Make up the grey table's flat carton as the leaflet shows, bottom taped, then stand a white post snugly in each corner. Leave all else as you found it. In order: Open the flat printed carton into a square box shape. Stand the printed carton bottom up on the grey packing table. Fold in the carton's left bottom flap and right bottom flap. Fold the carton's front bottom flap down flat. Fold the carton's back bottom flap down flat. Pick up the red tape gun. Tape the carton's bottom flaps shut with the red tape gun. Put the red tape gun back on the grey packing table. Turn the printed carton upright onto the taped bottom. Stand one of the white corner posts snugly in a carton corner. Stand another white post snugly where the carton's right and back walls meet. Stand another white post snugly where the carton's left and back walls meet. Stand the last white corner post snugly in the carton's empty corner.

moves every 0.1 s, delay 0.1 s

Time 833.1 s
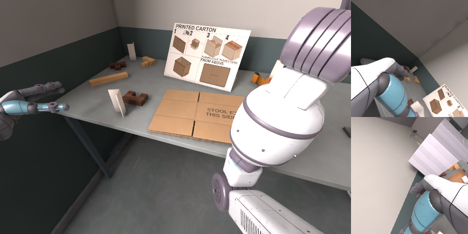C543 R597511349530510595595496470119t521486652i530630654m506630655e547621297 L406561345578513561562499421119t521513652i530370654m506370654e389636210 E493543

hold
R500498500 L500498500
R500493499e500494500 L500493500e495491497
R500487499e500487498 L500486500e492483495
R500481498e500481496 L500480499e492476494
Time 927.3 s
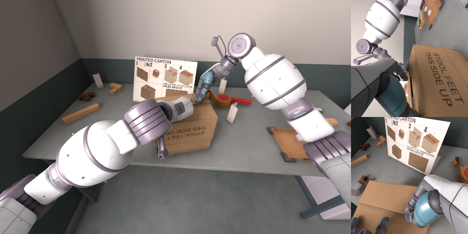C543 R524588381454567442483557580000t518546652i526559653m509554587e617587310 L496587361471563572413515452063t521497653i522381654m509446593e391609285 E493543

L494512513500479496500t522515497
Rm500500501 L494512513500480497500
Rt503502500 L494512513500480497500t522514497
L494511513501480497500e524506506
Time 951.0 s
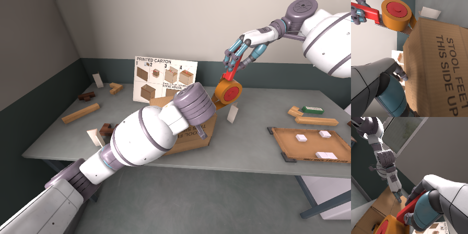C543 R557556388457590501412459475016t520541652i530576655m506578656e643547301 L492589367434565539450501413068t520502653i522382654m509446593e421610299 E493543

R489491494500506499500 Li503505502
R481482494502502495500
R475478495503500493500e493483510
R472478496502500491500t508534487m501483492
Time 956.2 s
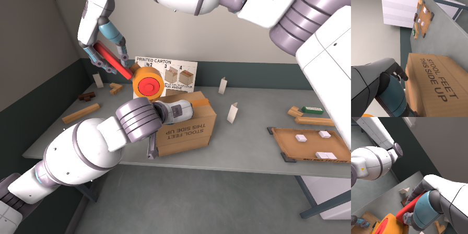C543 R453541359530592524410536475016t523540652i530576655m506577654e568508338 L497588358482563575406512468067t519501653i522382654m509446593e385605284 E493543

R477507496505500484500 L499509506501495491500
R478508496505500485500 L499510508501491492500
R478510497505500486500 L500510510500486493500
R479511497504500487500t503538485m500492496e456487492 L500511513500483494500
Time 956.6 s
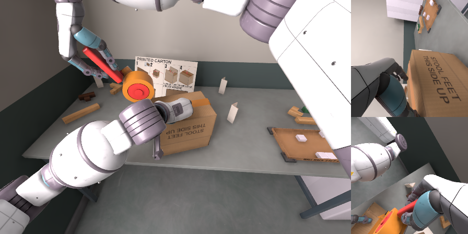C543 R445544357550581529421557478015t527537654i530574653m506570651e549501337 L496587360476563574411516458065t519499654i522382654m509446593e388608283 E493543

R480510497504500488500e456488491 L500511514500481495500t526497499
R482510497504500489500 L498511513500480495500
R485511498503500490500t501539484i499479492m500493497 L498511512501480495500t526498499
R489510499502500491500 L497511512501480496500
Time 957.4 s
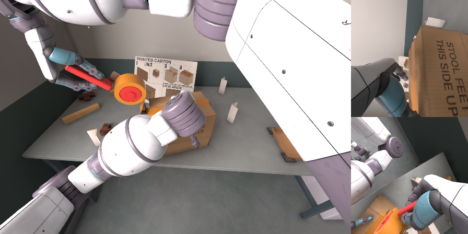C543 R434552354570563535439577484015t526537654i528574653m506571651e522498331 L492588366442564550444513418066t519500653i522382654m509446593e414613294 E493543

R493512500502500493500t501539484m501494497 L497517509492489503500
R496508501 L498515506495494501500
R497503501501499497500
R499500501t500538484 Lt525496500
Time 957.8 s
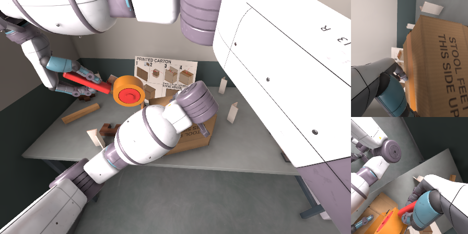C543 R432555353574557536444582485015t525537654i528574653m506571651e515499329 L491590368432565535455501411068t520501653i521381654m509446593e423611299 E493543

hold
hold
Li501501500
R499503501498502496500
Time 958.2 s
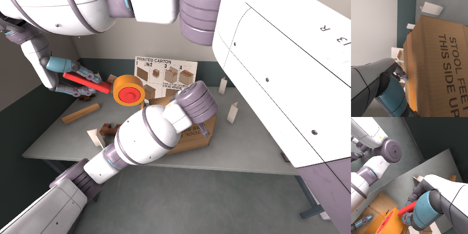C543 R432555354574557536445582485015t524538654i528574653m506572652e515499329 L491590368432565535455501411068t520502653i521382654m509446593e423611299 E493543

R499507498495505491500 Li501501501
R500510497496506488500 Lt524495500
R500508499499503489500
R502505502501501490500
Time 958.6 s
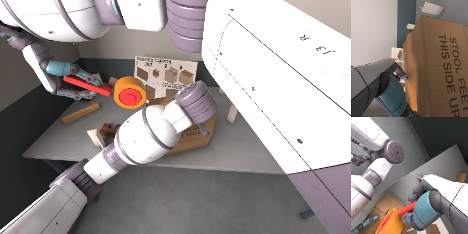C543 R433557352581550529453587484015t524538654i528574653m506572651e510502328 L492590368433565535455501411068t520502653i521382655m509446593e424611299 E493543

R503504502502500490500t500538484m500493498e487498492
R503503503503500491500 L498511503
Lt523495500
L498511503i501501500
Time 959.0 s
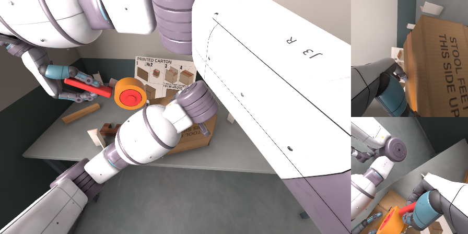C543 R432558352585543530460590485016t523539653i528576654m506573652e505502326 L492589368432565535455501411067t520501653i521381655m509446593e424611300 E493543

Rt500536485i501476491
R505502504 Li502501500
R508499506499500497500 Lt523494501
R513493510494498499500
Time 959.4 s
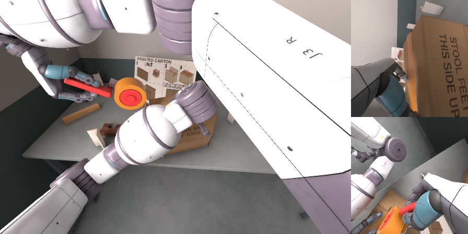C543 R432558352585544530459590485016t523539653i529575654m506573652e505502326 L492589368432565535455501411068t520502653i521381655m509446593e424611299 E493543

R515494511493497499500
R512503508t499536485 Li501502500
R507512505 Lt522494500
R506517505t503538484i500477491m501491497
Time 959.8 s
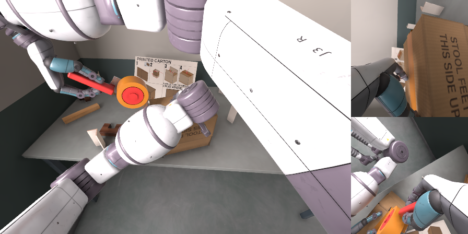C543 R434556354582550529456587477015t523538653i529575654m506573652e509503328 L492589368432565535455501411067t521501654i522382654m509446593e424611300 E493543

R507520506 Lt521495500
R510522508
R512524509e506509506 Lt519497500i499500500
R513524510500500497500e508508504 Li499499500
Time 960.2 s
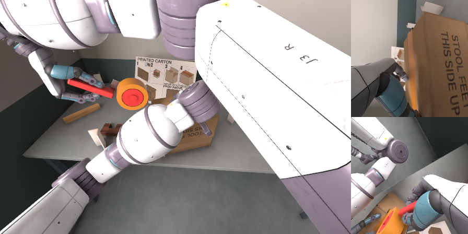C543 R434561353584546529459588478015t524538653i530574653m507572652e507505329 L492589368432565534456501410064t523499654i522383654m509446593e426611301 E493543

R511522508e507507505 Lt518498500
R505515504e503505502
R508507504499499500500e512501505
R517495506498499505500e530496510 Lt519495500i501499500
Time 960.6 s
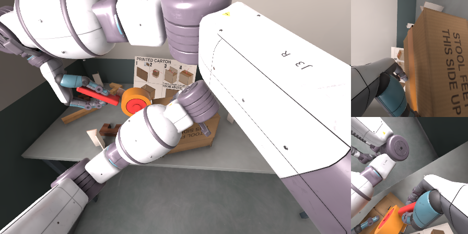C543 R436568354583548529458588477015t525539653i530576654m507573652e509508329 L492590368432565534456501410067t521502653i521382654m509446593e425610299 E493543

R525484509497500510500t501537485e544492513 Lt519495501
R527482510497500511500e548492511 Li501500501
R525486509497500509500e542495509 Lt518495501
R521488508497500507500e534498507
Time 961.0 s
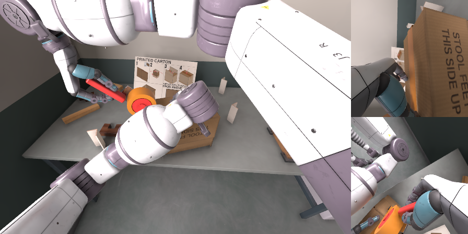C543 R443563356573563527443578473015t525539653i530576654m507573652e524506334 L492590368432565534455501411068t521502653i520382655m509446593e424611299 E493543

R511488506497500507500e526499504
R497487503496500510500e517501504 Lt518495500
R486481507496499511500e506498502
R481474516497499510500e495496498 Li502500499
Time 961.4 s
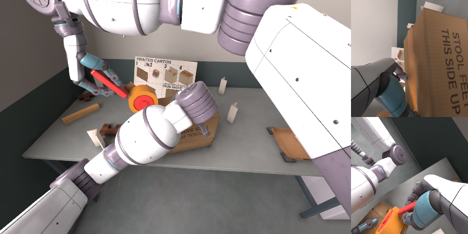C543 R445558357561576523430565469015t524539653i530576654m507573652e537507337 L491590368432565535455501411068t520502653i520382655m509446593e423611299 E493543

R481468527498500507500e487492495
R481466534498500506500e479490493
R486472529499500504500t500537484m500490496e481490493
R493486515e490495497 Lt518494501e493509494
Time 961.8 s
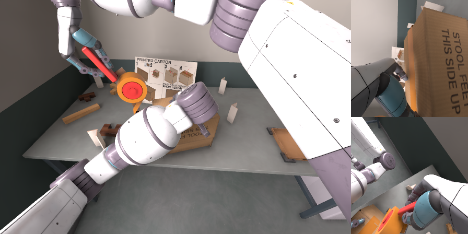C543 R437545368551584520423554467015t524539653i530575654m507573652e533505336 L492591368432565535456501410068t520502653i521381654m509446593e424611299 E493543

Re498498499
R500499502 Lt518494501i502501501
hold
Lt518493501i502501501
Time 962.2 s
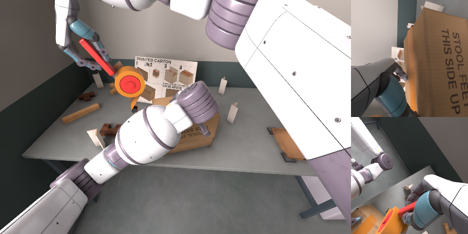C543 R437543370550584520423554467015t523539653i530575654m506574653e530503335 L492590368432565535456501410068t520502653i521381654m509446593e424611299 E493543

Li502502501
hold
R499501501
Lt519492501
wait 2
Le488499497
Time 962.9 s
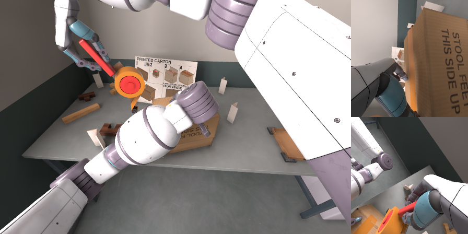C543 R436543370550584520423554467015t523539653i530575654m506574653e530504335 L492590368432565535455501410067t520501653i521381655m509446593e424611299 E493543

Le479487504
Le473478508
Li503503500e472474509
R499500502500500500500 Lt519492501e473473509
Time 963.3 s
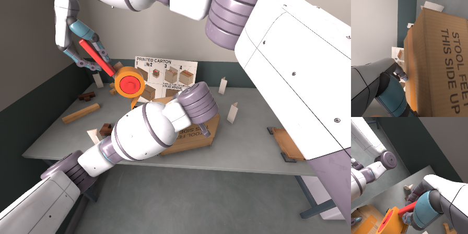C543 R436543370550584520423554467015t523539653i530575654m506574653e530504335 L492590368432565535455502410067t520501653i521381655m509446593e419604303 E493543

L497511502i502503501e474472509
Lt519491501e476471508
L497511502501500497500i502504501e477470507
Le479469507
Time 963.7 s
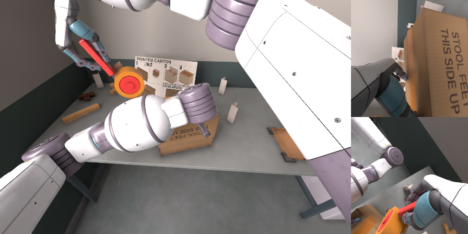C543 R436543370550584520422554467015t523539653i530575654m506574653e530504335 L492590368432564535455502411067t520501653i521381655m509446593e411590309 E493543

Le481469506
Le482469506
L496511503e483468505
Le485467505
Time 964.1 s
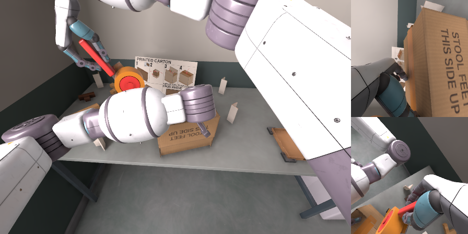C543 R436543370550584520422554467015t523539653i530575654m506574653e530504335 L492590368432565535455502411067t520500653i521381654m509446593e406575314 E493543

Le487466504
Li503505502e489466504
L496511502e490465503
Lt520492501e492465503
